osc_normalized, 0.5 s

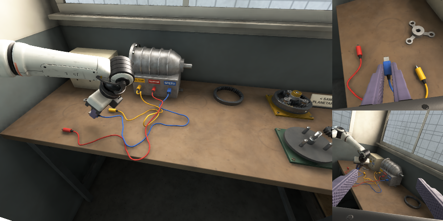R 316 -335 1205, 50 86 -7, 86 -49 14, 128. L 467 405 908, 4 63 -78, 100 -7 0, 16. Base. Head 18 42. Camera 150 25 1295, 71 23 -67, 30 -95 0

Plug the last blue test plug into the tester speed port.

[0.000, 0.000, 0.000, 0.000, 0.000, 0.000, -1.00, 0.151, 0.191, 0.118, 0.002, -0.012, -0.570, 1.00, 0.000, 0.000, 0.000, 0.000, 0.000]
